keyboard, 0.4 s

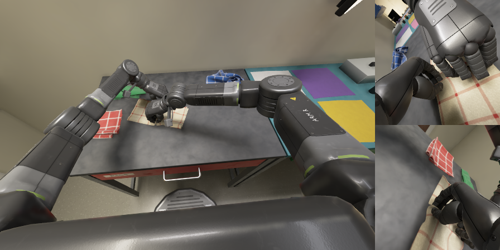R -147 554 385, -5 99 12, -99 -7 13, 0, tips 17 42 123, 21 58 125, 4 58 125, -13 54 122, -28 55 109. L -130 553 486, 7 100 6, -99 6 13, 1, tips 17 -43 122, 21 -59 125, 5 -60 125, -12 -55 122, -28 -57 109. Base. Head -5 56. Camera 1410, 0 84 55, 100 0 0

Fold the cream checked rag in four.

R> r31 s1 x1 middle 0 -1 0 ring 0 -1 0 little 0 -1 0 L> d1 r32 s1 x1 middle 0 1 1 ring 0 2 0 little 1 1 0
